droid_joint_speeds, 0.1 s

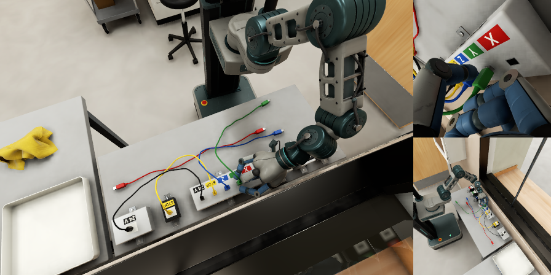R joints 0 -6 39 107 49 23 -25, 617 -201 72, 8 -69 -72, 99 11 0, 23, tips 0 -22 158, -17 0 122, 0 20 158, 23 0 93. Torso joints 518. Base. Camera 692 -316 717, -38 7 -92, 27 96 -4

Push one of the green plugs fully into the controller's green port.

[-0.01, 0.00, -0.04, -0.03, 0.02, 0.05, -0.05, 0.86, 0.000, 0.000, 0.000, 0.000, 0.000, 0.000, 0.000, 0.000, 0.000, 0.000, 0.000, 0.000, 0.000, 0.000, 0.000, 0.00]
